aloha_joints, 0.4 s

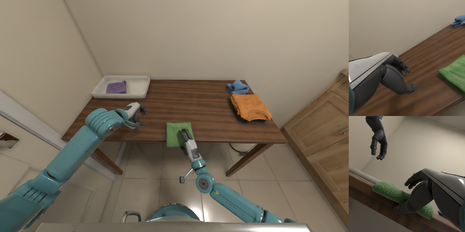R joints 9 22 -53 93 -109 -39 137, 459 -36 821, 79 41 -46, 50 0 86, 64, tips 15 6 125, 21 85 126, 4 86 125. L joints 28 33 -30 124 16 -72 48, 513 149 923, 24 -26 -94, -97 1 -25, 37, tips 15 -21 124, 21 -73 125, 4 -72 125. Torso joints 300. Base. Head 0 49. Camera 149 0 1353, 66 0 -75, 0 -100 0
[0.484, 0.567, -0.532, 2.160, 0.287, -1.254, 0.839, 0.38, 0.015, -0.021, 0.124, 0.021, -0.073, 0.125, 0.004, -0.072, 0.125, 0.150, 0.381, -0.929, 1.622, -1.907, -0.687, 2.388, 0.67, 0.015, 0.006, 0.125, 0.021, 0.085, 0.126, 0.004, 0.086, 0.125, 0.300, 0.000, 0.000, 0.000, -0.001, 0.849]

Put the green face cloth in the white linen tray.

[0.484, 0.567, -0.532, 2.160, 0.287, -1.254, 0.839, 0.38, 0.015, -0.021, 0.124, 0.021, -0.073, 0.125, 0.004, -0.072, 0.125, 0.142, 0.384, -0.932, 1.628, -1.911, -0.693, 2.387, 0.49, 0.015, 0.016, 0.125, 0.021, 0.077, 0.126, 0.004, 0.077, 0.126, 0.300, 0.000, 0.000, 0.000, 0.001, 0.850]
